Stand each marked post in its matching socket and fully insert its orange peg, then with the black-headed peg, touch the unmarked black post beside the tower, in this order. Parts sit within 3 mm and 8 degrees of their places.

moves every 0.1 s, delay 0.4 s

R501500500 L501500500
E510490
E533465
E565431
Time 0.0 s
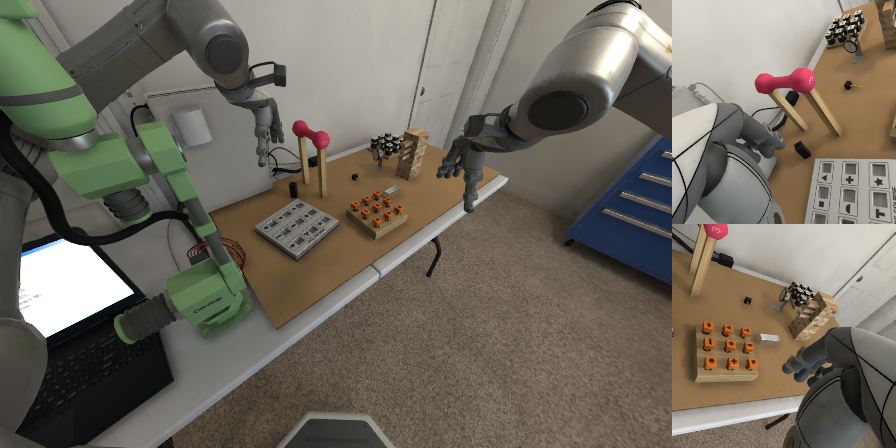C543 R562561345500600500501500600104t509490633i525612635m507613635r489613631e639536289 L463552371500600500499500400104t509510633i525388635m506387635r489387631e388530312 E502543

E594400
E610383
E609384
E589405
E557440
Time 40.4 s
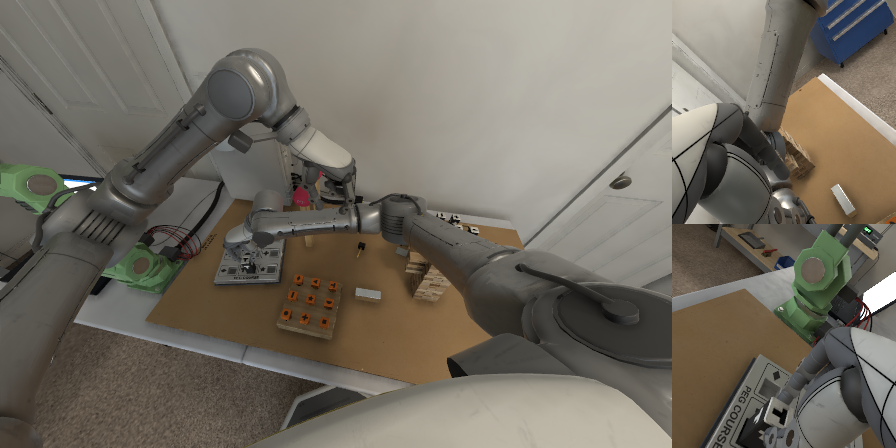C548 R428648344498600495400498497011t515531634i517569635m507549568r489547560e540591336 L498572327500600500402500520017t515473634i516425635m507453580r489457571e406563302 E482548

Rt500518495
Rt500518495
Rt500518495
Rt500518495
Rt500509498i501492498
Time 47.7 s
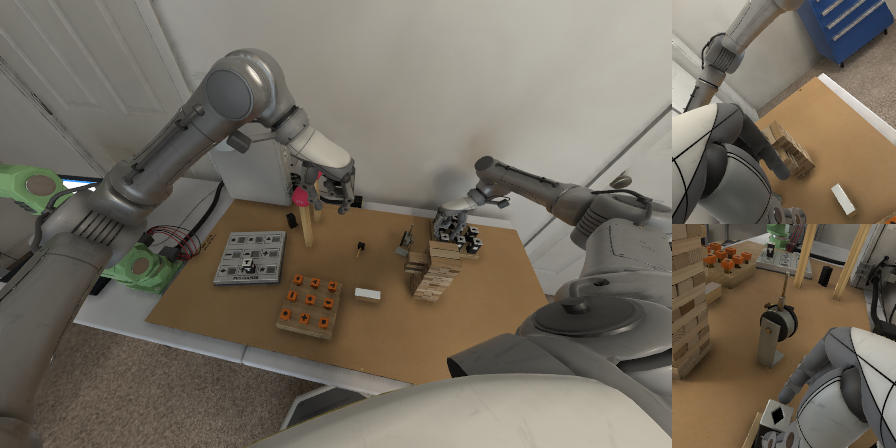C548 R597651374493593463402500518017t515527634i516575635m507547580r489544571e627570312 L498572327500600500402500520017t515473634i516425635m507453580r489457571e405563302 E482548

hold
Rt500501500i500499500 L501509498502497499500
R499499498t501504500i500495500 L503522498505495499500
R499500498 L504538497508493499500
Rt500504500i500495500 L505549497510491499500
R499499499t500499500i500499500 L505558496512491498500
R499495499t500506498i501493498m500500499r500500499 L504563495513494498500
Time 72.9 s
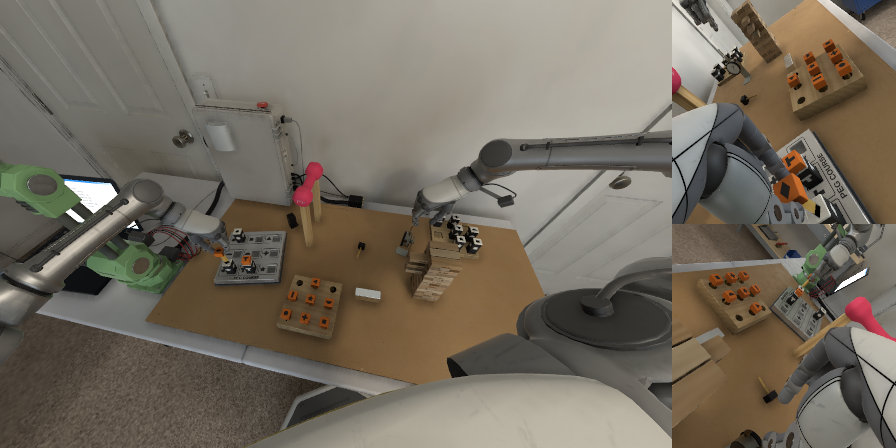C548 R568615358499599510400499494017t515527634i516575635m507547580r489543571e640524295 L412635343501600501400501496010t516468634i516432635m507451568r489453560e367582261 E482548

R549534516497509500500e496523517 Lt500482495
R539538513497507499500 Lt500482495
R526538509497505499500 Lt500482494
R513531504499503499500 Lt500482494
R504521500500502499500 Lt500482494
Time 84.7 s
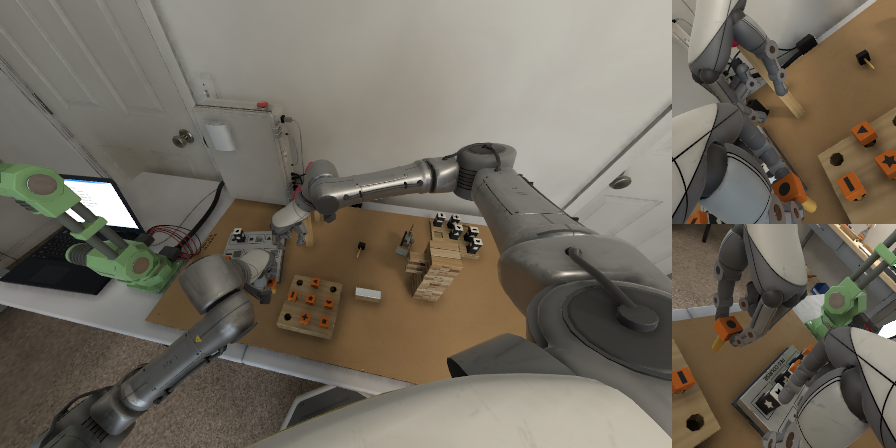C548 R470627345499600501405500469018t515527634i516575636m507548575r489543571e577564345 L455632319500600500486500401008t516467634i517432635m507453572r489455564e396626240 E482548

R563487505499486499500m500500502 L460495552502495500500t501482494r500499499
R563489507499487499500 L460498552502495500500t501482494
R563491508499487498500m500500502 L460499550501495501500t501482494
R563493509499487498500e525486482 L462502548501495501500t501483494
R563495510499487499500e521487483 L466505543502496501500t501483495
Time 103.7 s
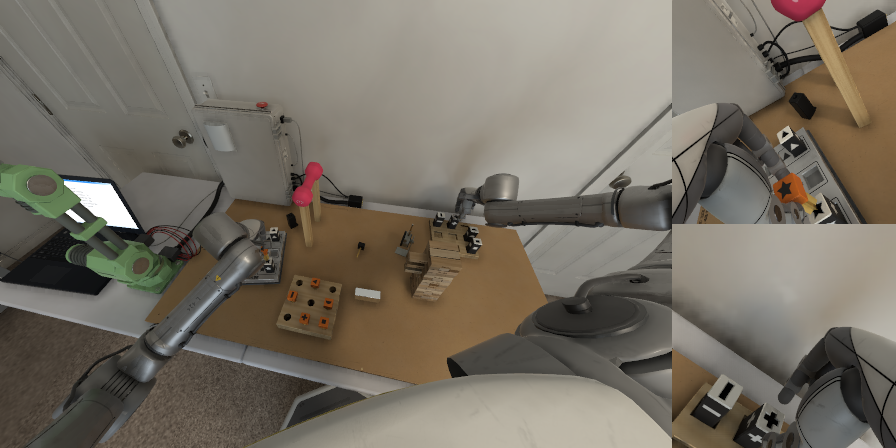C548 R616646397500600500519500598018t515527634i516574635m507547580r489544571e638548302 L444635345500600500505500400010t516468634i517433635m507451568r489454560e400622254 E482548

R501510500501499500500 L500506499
R499507499 L499508499
R499504498 L499510498
L499512498
L499514499
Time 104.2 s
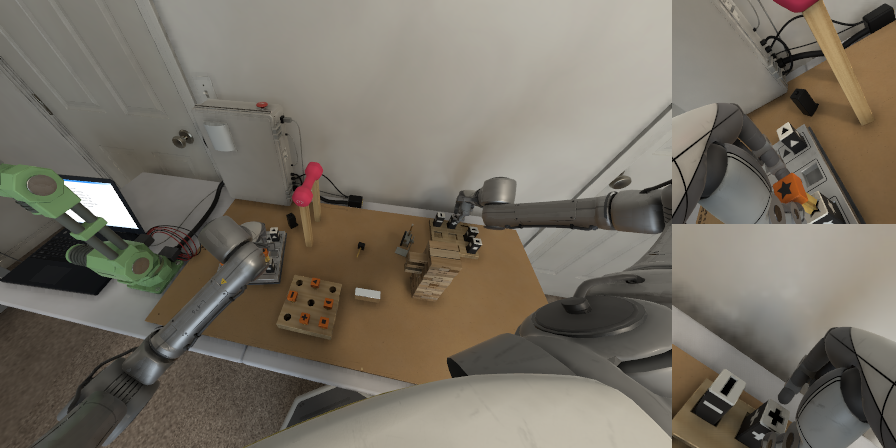C548 R616650398500600500519500598018t515527634i516574635m507547580r489544571e638550302 L444637345499600501509501400010t516468634i517433635m507451568r489454560e401623253 E482548

L500514499
L500513499
L500509499
L499505499
L499502499
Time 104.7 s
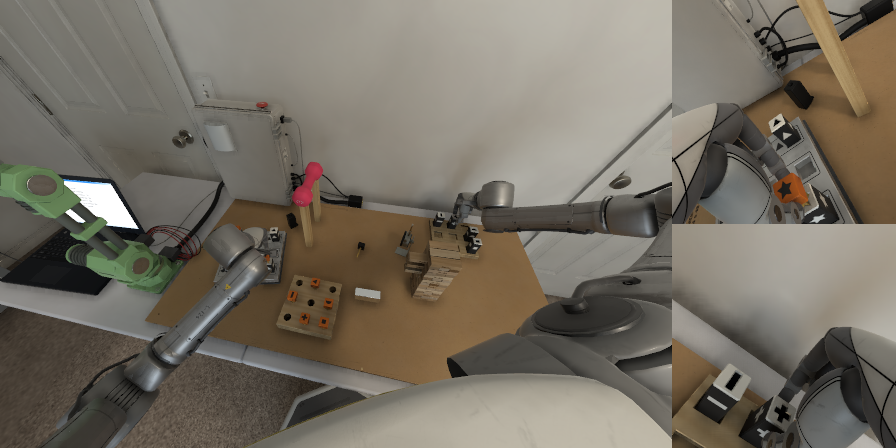C548 R616652398500600500518500598018t515527634i516574635m507547580r489544571e637553302 L444644345499600501509501400010t516468634i517433635m507451568r489454560e401625250 E482548

hold
hold
R499499499t501503500i500496500 Lt502490498i501509498
R499500499t501505500i500495500 L500499499t500501500i500501500
Ri500495500 Li500499500
Rt501504500 L500499499
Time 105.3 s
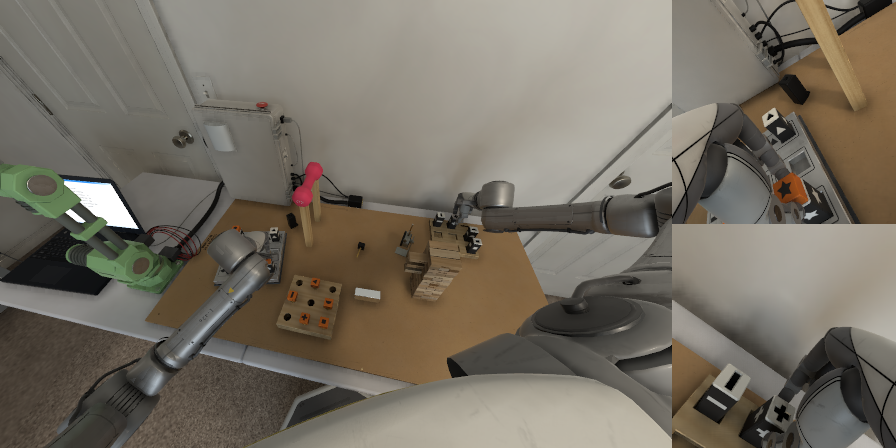C548 R616652398500600501518500598018t515527634i516574635m507547580r489544571e637553302 L444647345499600501509501400010t516468634i517433635m507451568r489454560e402626249 E482548

Rt500505499i501493498m500500499r500500499 L499498498t500500499i500499500
R499497499t501512497i502487496m500500496r500500497 L499496498t500501500
R499487499t502518495i503481494 L500487499t499503500i500497500
R500474499t501518494i502483494m500500497r500500497 L500478499
R499459498t501519494i502482494m500500497r500500497 L501478497i500497500m500501503r500501503
R497447498t502519494m500500497r500500497 L504484493500501500500m500501507r500502506e497495507
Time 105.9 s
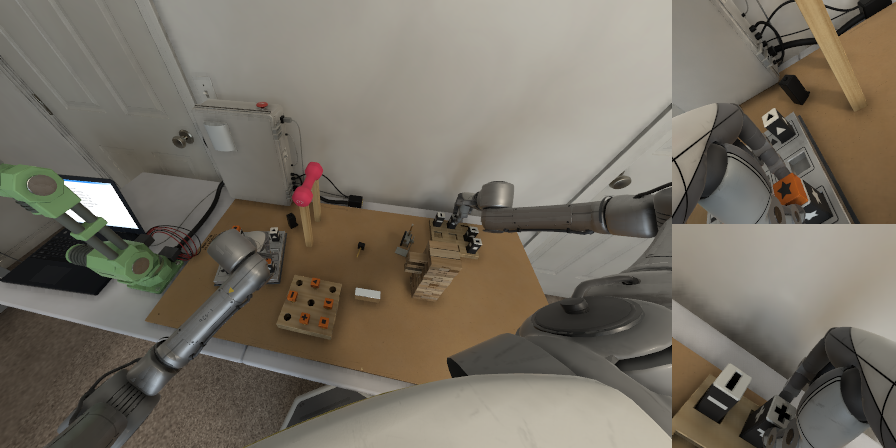C548 R616652398500600501518500598012t515531634i516570636m507547580r489544571e637553302 L444647345499600501509501400013t515470634i517430636m507451568r489454560e402626249 E482548

R493439497t501518495m500500497r500500497 L511488483500503500500i500498500m500502508r500503507
R488434497499499500500t501518494m500500497r500501497 L519488473500506500500m499500507r500502507
R481434495499498500500t501519494m500500497r500501497 L527491462499507500500m500500502
R475436494500497500500t501519494m500500497r500501497 L533495455499508500500i499500500m500500502r500500503
R469440493500497500500t501518495m500500497 L537499452499509499500m500500502
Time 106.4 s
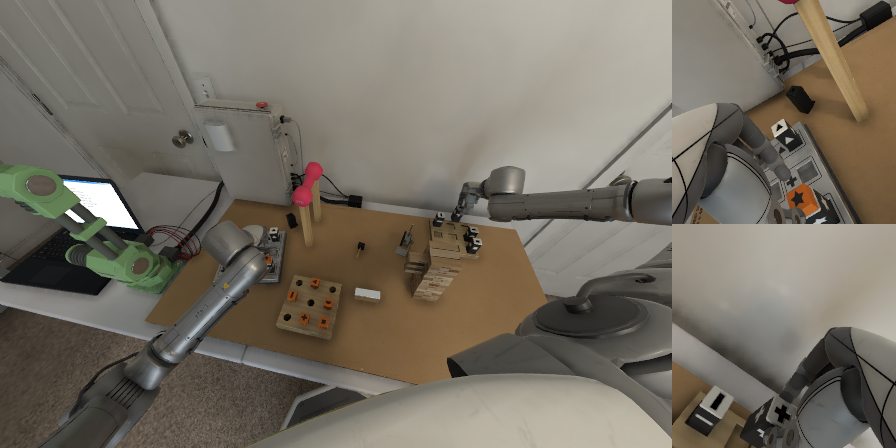C548 R615637398500600501518499598011t515531634i516569635m507548574r489544566e639542300 L445639344499600501508501400017t515473634i517427636m507452572r489455563e401624251 E482548

R463442492499497500500t501518495m500501497r500501498 L538503451499509499500
R458445492499497500500t501518495 L536508451499508499500m500500502e512512482
R454449491499497500500t501519494r500501499 L534512453499508499500r500500501
R450453490499497500500t501519494 L530516460498508499500
R447456490500496500500t501519494e492500517 L524518469499507500500
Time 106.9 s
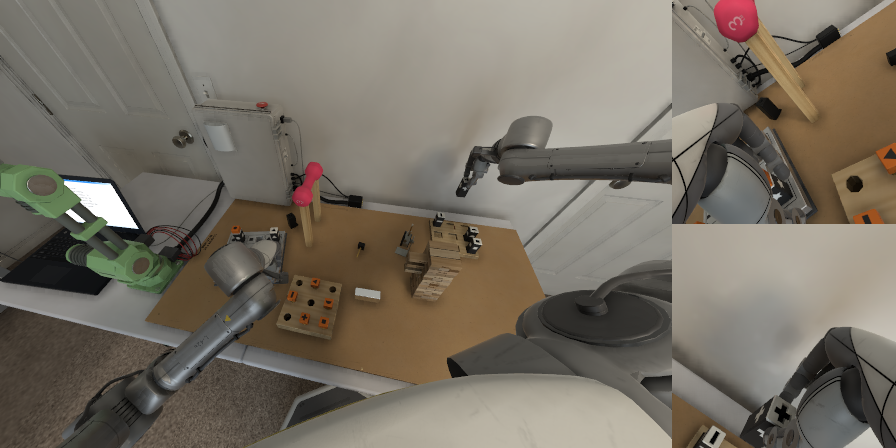C548 R605605396500600501515499599011t515531634i516569635m507548570r489545561e640525294 L460636325499600501495501400018t515473634i516425636m507453578r489457571e405629245 E482548

R444459490500496500500t501519494e489502523 L514516481499504500500
R442462490499496500500t501519494e486503528 L506513491
R440466489499496500500t501519494 L501510497
R439469489500496500500t501519494 L499507499
R438473488500496500500t501519494 L499503499
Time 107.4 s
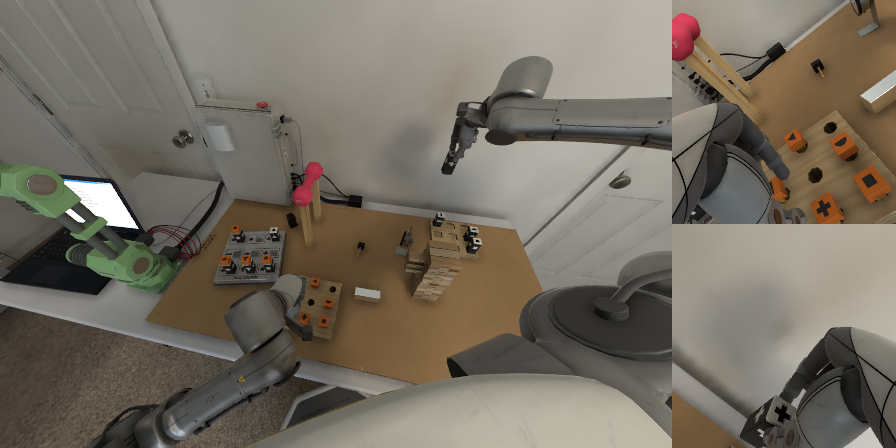C548 R581579391500600501509499600011t515531634i516569635m507549568r489546560e637521297 L477642304499600501482501402018t515473634i516425636m507454580r489457572e410634234 E482548

R437476487500496500500t501519494
R435480487499497500500t501519494
R434484487499497500500t501519494
R434489487500496500500t501519494e454500539
R434493486500496500500t501519494e451499536
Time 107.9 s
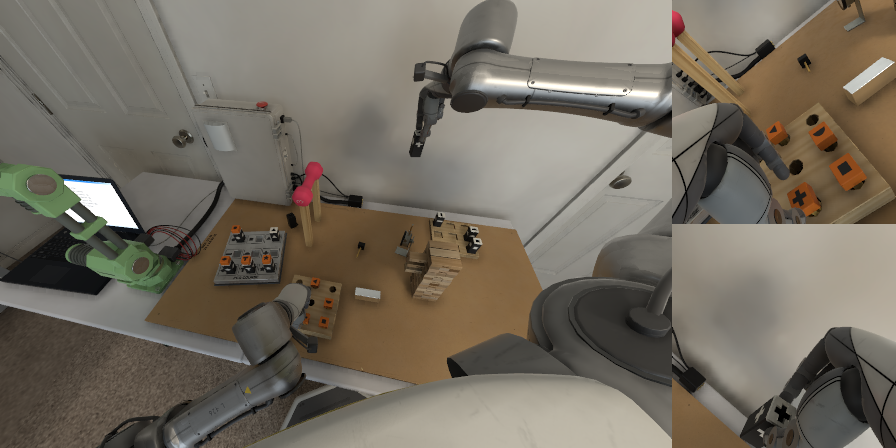C548 R551562385500600501502499600011t515531634i516569635m507549568r489546560e627523313 L479647302500600500480500402018t515473634i516425636m507454580r489457572e410635231 E482548

R434498486500496501500t501519494e448501533
R434504486500497501500t501519494
R436511486500497500500t501519494
R437517486500497500500t501519494
R439524487t501519494
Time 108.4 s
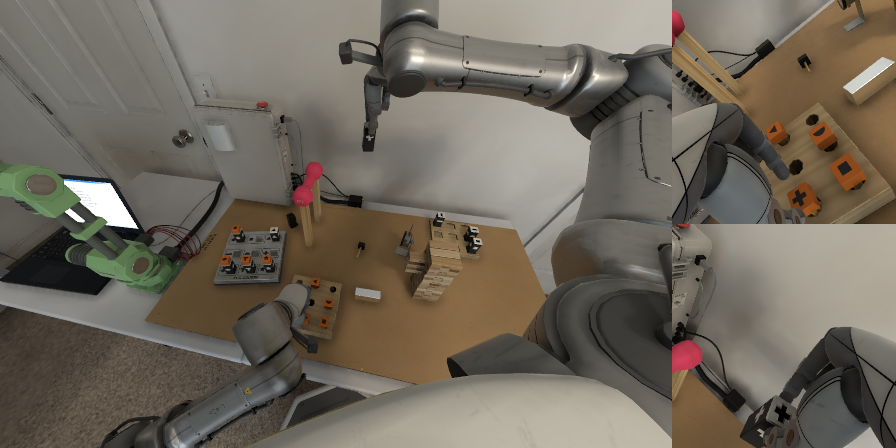C548 R517555378500600501496499600011t515531634i516569635m507549568r489546560e604524334 L479647302500600500480500402018t515473634i516425636m507454580r489457572e410635230 E482548

R443531487501498501500t501519494
R448539487t501519494e452521510
R453545488t501519494
R458550489t501519494
R463554490t500519494
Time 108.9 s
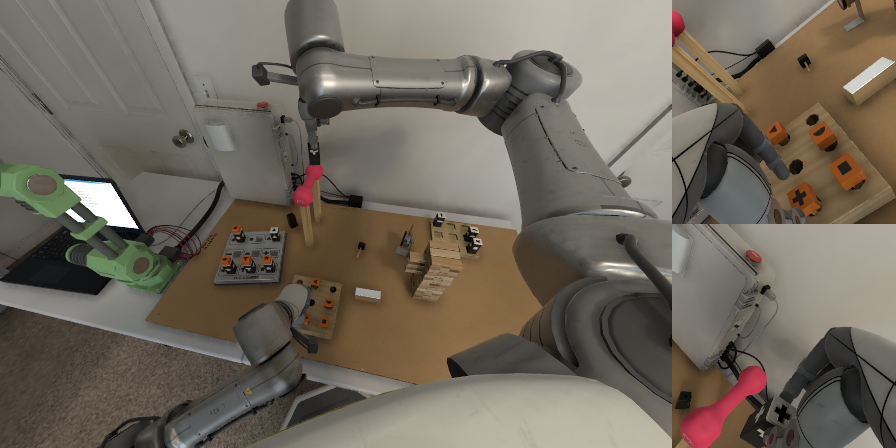C548 R484562371500600500491500600011t515531634i516569635m507549568r489546560e574529347 L479647302500600500480500402018t515473634i516425636m507454580r489457572e411635230 E482548

R469557491500501501500t500519494e468534499
R473560492t500519494e472534497
R478561493501501501500t500519494
R482562494501501501500t500519494
R486564495500502501500t500519494e484539491
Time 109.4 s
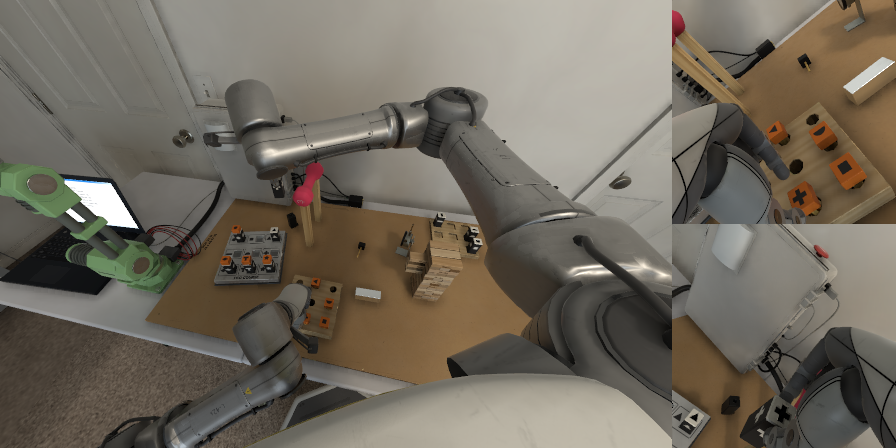C548 R459586366500600500490500600011t515531634i516569635m507549568r489546560e551543350 L479647302500600500480500402018t515473634i516425636m507454580r489457572e411635231 E482548

R489565495500502501500t500519494e485538489 L501500499
R493560497t500519494e489536489
R497555498501501501500t500519494e493533489
R500542499t500519494e496526491
R502528500t500519494e499517494
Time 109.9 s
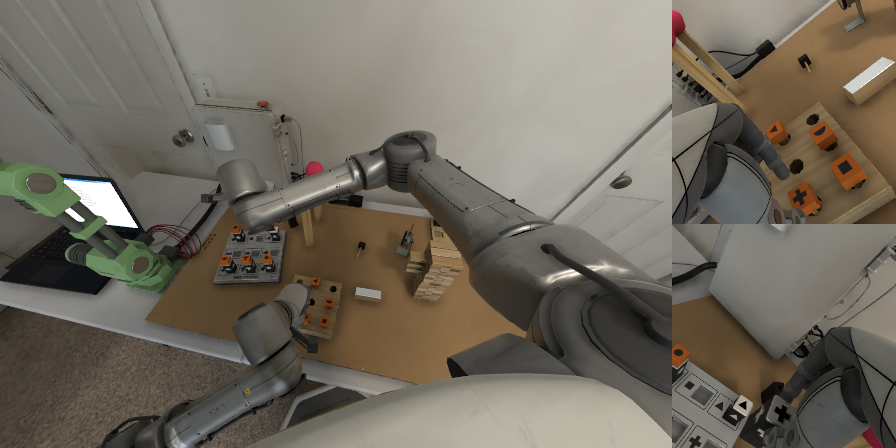C548 R447619362500600500493500600011t515531634i516569635m507549568r489546560e538561347 L479647302500600500480500402018t515473634i516425636m507454580r489457572e411635231 E482548

R502515500t500519494
Rt500519494
Rt500519494
Rt500519494
Rt500519494
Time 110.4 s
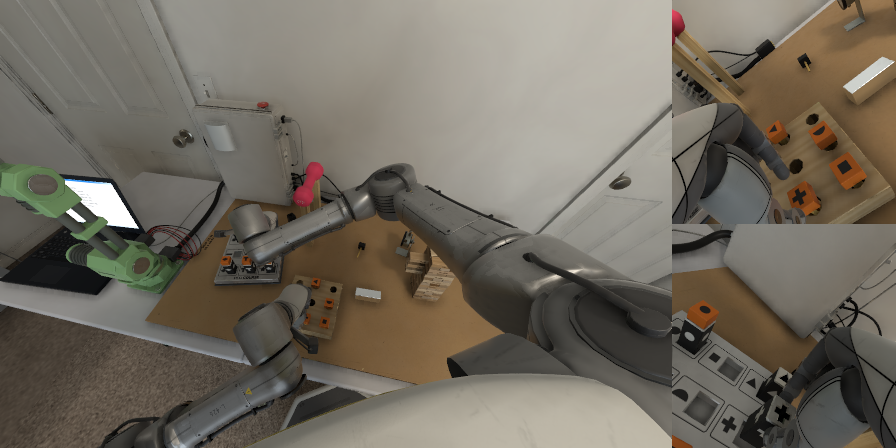C548 R444644361500600501494499600011t515531634i516569635m507549568r489546560e534576342 L480647301500600500480500402018t515473634i516425636m507454580r489457572e411635230 E482548

Rt500519494
R502499499t500519494
R503499500t500519494 L502499499
Rt500519494
Rt500519494
Rt500519494
Rt500519494
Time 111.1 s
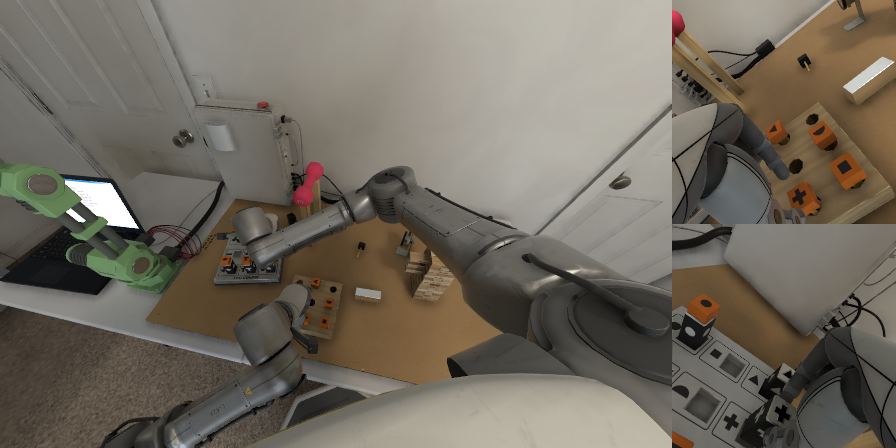C548 R445646361499600501494499600011t515531634i516569635m507549568r489546560e534577342 L479647302500600500480500402018t515473634i516425636m507454580r489457572e411635230 E482548

R500501499t500519494 L500502500
R500504499499500500500t500519494 L500507500
R500506499t500519494 L500511500
R500506499t500519494 L501512499
R501506499t500519494 L501509499
R501507499t500519494 L500506499
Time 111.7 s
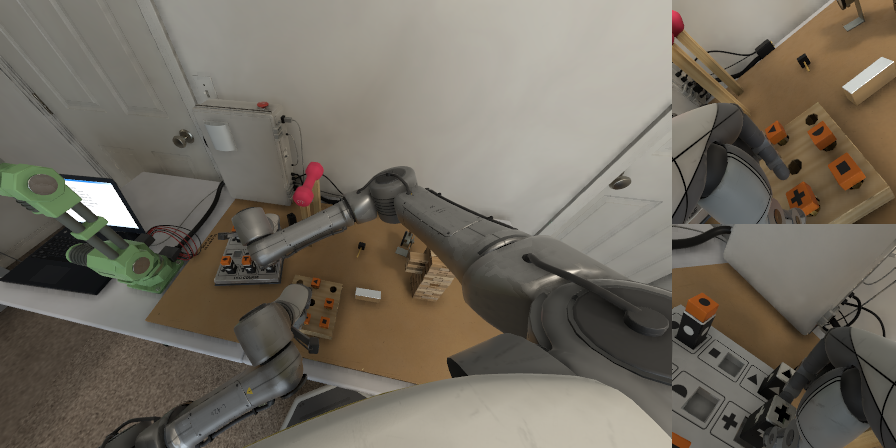C548 R445646361499600501494499600011t515531634i516569635m507549568r489546560e534577342 L480648302500600500480500402018t515473634i516425636m507454580r489457572e411635230 E482548

R501507499t499519494 L500503499
R500506499t499519494 L501501499
R500503499t499519494
Rt499519494
R501500499t499519494
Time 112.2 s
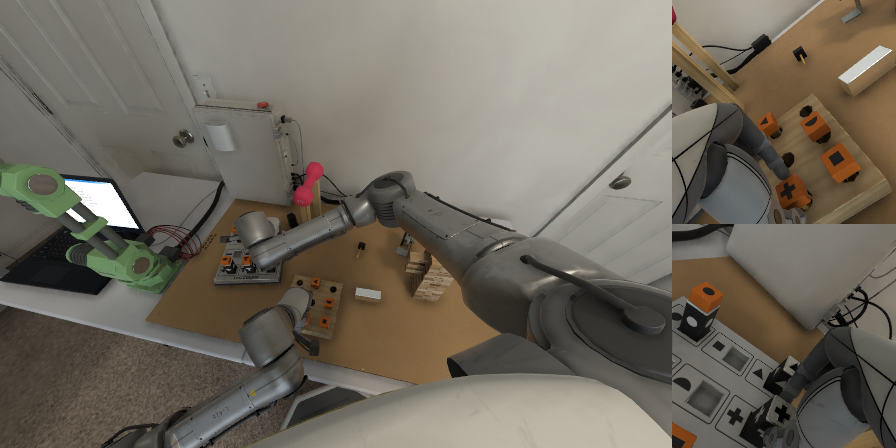C548 R445650361499600500494500600011t515531634i516569635m507549568r489546560e534579341 L480653302500600500480500402018t515473634i516425636m507454580r489457572e410636228 E482548

Rt499519494
Rt499519494
Rt500510498i502491498 Lt500498501i500505500
Rt500499500i500499500 L500500500t500496501i500506500
R501499499i500501500 L500501500t501496500i501506500
R501498499 L501501499t501494500i501506500
Rt500500499i500501500 Lt500499500i500504500
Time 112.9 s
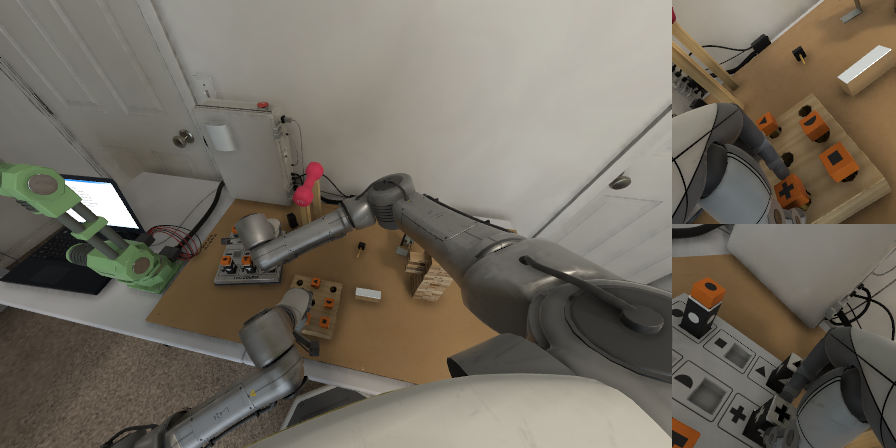C548 R445652361499600500494500600011t515531634i516569635m507549568r489546560e534580340 L480653302500600500480500402017t515473634i516425636m507454580r489457572e410636227 E482548

R500498500t500499500 Lt501493498i501508498m500500499r500500499
R500493500t500497500i500502500 Lt501486496i502514495m500500497r500500497
R500484499e500490504 L500499499t502480494i503518493m500500496
R501471499t500499500e502483507 L500493499t502481494r500500497
R502458500i500501500m500499505r500498504e504477509 L500484499t502480494i503518494m500500497r500500497
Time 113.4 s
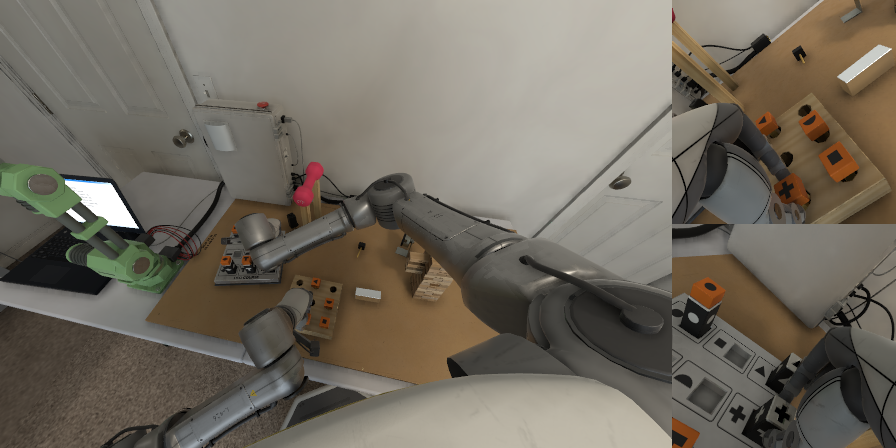C548 R445651361499600500494500600015t515529634i516571635m507549568r489546560e534580340 L480654302500600500480500402011t515470635i517432636m507453580r489457572e410636227 E482548

R505448501499501500500i500501500m500498508r500499506e506473510 L501476500t502480494m500500497r500500497
R507443502i500501500m500498508r500499506e508468511 L501473500t502480494m500500497r500500497
R510441503m500500505r500499506e508468510 L499476504t502481494m500500497r500499497
R513442504500501499500m499501504r500499505e511467509 L497481511500498500500t502481494m500500497r500499497
R515443505m499500502e514466508 L491484524500496500500t502481494m500500497r500499497
